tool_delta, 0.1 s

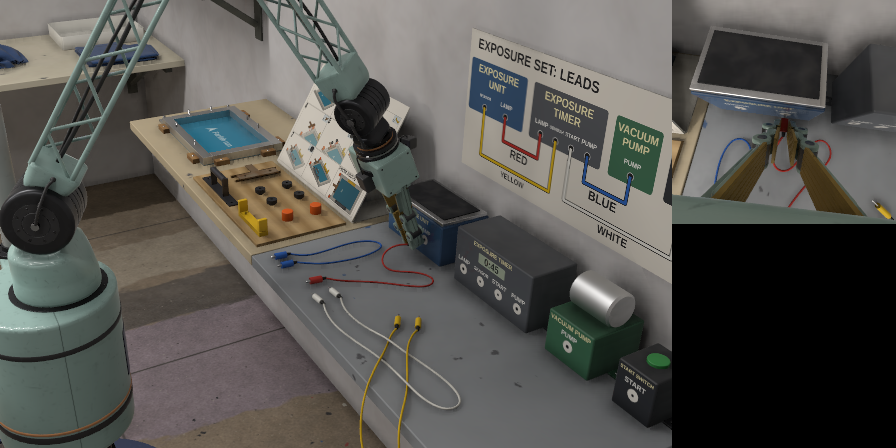R 165 826 1532, 34 92 19, 48 0 -88, 14. Base. Camera 886, 0 46 89, 100 0 0

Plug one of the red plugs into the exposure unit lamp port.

R505500502500500500494 B500500500
